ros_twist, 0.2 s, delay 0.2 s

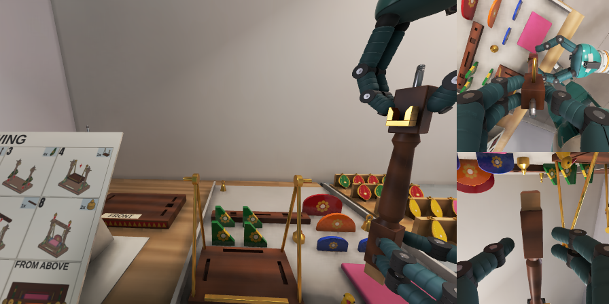R 404 -130 135, 76 65 1, -65 76 0, 43, tips 0 -31 145, 12 30 146, -12 30 147. L 421 -115 308, -1 -1 -100, -78 -63 1, 18, tips 0 18 144, 12 -17 146, -12 -17 146. Base. Head 17 11. Camera 198 27 286, 94 28 -20, 29 -96 0

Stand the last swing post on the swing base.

right_twist: {linear: {x: -0.031, y: -0.180, z: 0.143}, angular: {x: 0.00, y: 0.00, z: 0.00}}
right_gripper: {position: 0.033}
right_thumb: {thumb_x: 0.000, thumb_y: 0.013, thumb_z: 0.000}
right_index: {index_x: 0.000, index_y: -0.013, index_z: 0.000}
right_middle: {middle_x: 0.000, middle_y: -0.013, middle_z: 0.000}
left_twist: {linear: {x: 0.008, y: 0.007, z: -0.001}, angular: {x: 0.00, y: 0.00, z: 0.00}}
left_gripper: {position: 0.003}
left_thumb: {thumb_x: 0.000, thumb_y: 0.000, thumb_z: 0.000}
left_index: {index_x: 0.000, index_y: 0.000, index_z: 0.000}
left_middle: {middle_x: 0.000, middle_y: 0.000, middle_z: 0.000}
cmd_vel: {linear: {x: 0.000, y: 0.000}, angular: {z: 0.00}}
head: {pan: 0.00, tilt: 0.00}
